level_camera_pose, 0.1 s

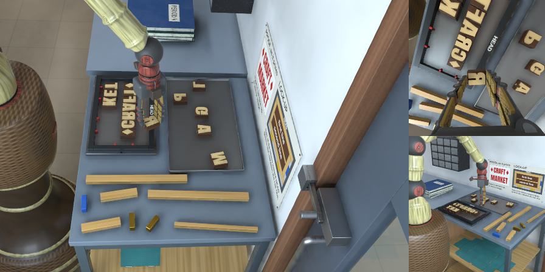R -78 1097 977, 1 100 -1, 84 0 54, 49. Base. Camera 1197, 7 77 64, 100 -9 0
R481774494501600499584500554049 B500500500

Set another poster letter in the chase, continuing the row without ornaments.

R465774501500600500596500529040
